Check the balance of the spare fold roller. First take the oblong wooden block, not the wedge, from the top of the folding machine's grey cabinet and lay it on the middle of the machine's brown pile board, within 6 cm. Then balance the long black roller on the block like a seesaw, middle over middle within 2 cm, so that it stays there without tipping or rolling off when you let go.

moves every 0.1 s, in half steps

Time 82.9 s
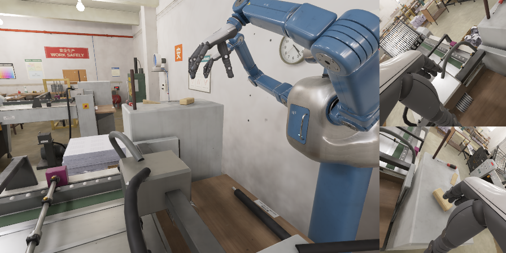C516 R544510618500600500400500494136t521485675i530648677m506649678r482650673l460647646e635517687 L520505474500600500600500506136t521516675i530352677m506351678r482350673l460353646e593486378

R504498498 L504498498
E510494
E535479
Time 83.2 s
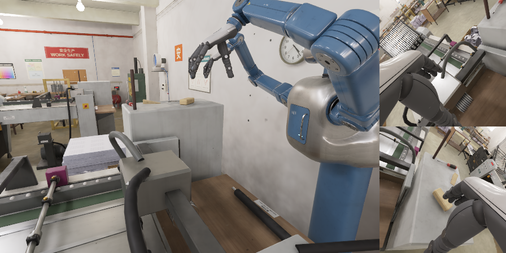C516 R544510619500600500400500494136t521485675i530648677m506649678r482650673l460647646e635517687 L520505474500600500600500506136t521516675i530352677m506351678r482350673l460353646e593486378

L504498496 E565462
R504496496 E586449
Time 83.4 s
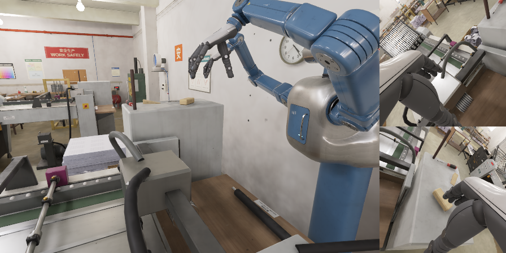C516 R544510619500600500400500494136t521485675i530648677m506649678r482650673l460647646e635517687 L520505474500600499600500506136t521516675i530352677m506351678r482350673l460353646e593486378

E585450
E561464
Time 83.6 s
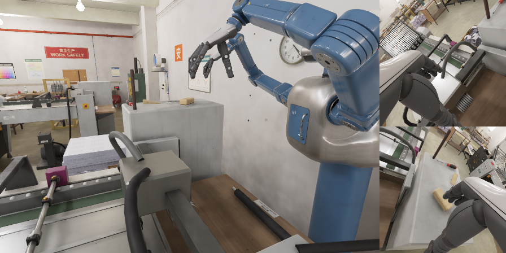C516 R544510619500600500400500494136t521485675i530648677m506649678r482650673l460647646e635517687 L520505474500600499600500506136t521516675i530352677m506351678r482350673l460353646e593486378

hold
hold
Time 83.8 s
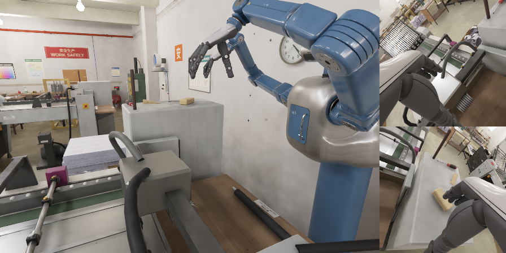C516 R544510618500600500400500494136t521485675i530648677m506649678r482650673l460647646e635517687 L520505474500600499600500506136t521516675i530352677m506351678r482350673l460353646e593486378

hold
hold
